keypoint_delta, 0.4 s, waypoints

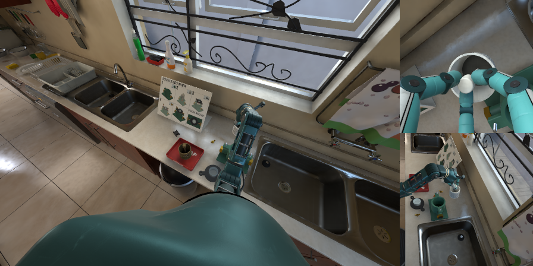R 244 567 515, 18 89 42, -1 43 -90, 15, tips 0 -15 151, 14 8 152, -14 8 152. Base. Camera 799, 0 80 60, 100 0 0

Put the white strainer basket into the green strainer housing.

R483476417502510478501496504t500514493i479488487m520489488 B500500500
